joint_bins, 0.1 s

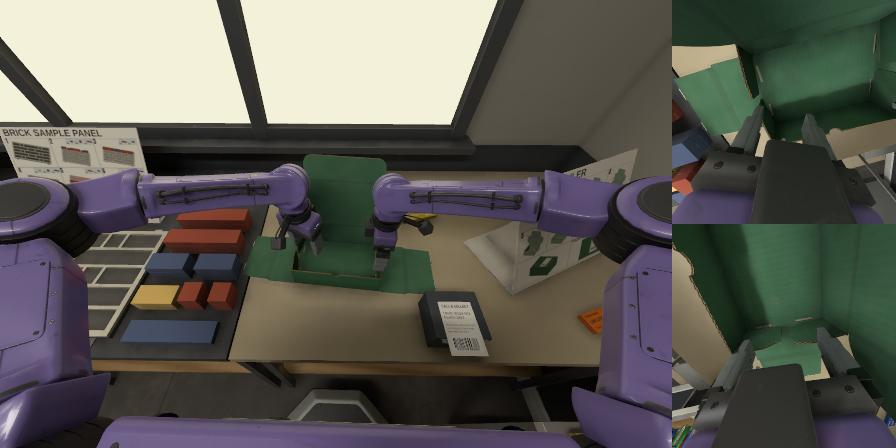R joints 111 30 60 101 -54 -81 2, 492 -103 887, 3 -1 -100, 100 -8 3, 90. L joints 107 34 69 103 -55 -83 60, 492 89 909, 5 -8 -100, -48 -88 5, 57. Torso joints 713. Base. Head 2 50. Camera 125 2 1425, 65 2 -76, 3 -100 0

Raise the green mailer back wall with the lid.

128 128 128 128 128 128 128 246 128 128 127 126 128 126 140 153 128 128 128 128 128 128
